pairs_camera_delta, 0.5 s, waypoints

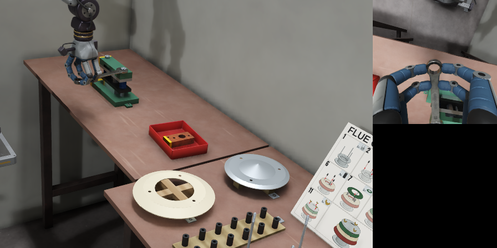R -340 -138 1675, -10 88 46, -75 -37 55, 20, tips 18 -19 130, 18 18 130, -18 13 130, -18 -14 130. Camera 1650, 10 -89 -45

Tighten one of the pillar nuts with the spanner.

position x=-57 y=-46 z=+78 rotation rx=-3.8 ry=+29.6 rz=+15.5 grip=-15 thumb thumb_x=+0 thumb_y=+19 thumb_z=-14 index index_x=+1 index_y=-30 index_z=-24 middle middle_x=+1 middle_y=-25 middle_z=-17 ring ring_x=+1 ring_y=+27 ring_z=-19
